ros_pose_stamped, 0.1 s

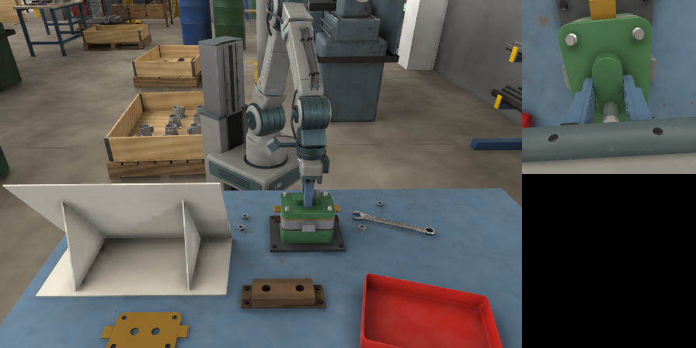R 419 -260 119, 0 -1 -100, -66 75 0, 30. Base. Camera 837 -902 635, -57 64 -51, 75 66 -1
pose: {position: {x: 0.4191, y: -0.2598, z: 0.1192}, orientation: {x: 0.354, y: -0.935, z: 0.002, w: 0.001}}
gripper: {position: 0.0298}
base: {forward: 0.0000, left: 0.0000, turn_left: 0.000}

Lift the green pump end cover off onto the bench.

pose: {position: {x: 0.4191, y: -0.2598, z: 0.1311}, orientation: {x: 0.354, y: -0.935, z: 0.003, w: 0.001}}
gripper: {position: 0.0000}
base: {forward: 0.0000, left: -0.0001, turn_left: 0.000}
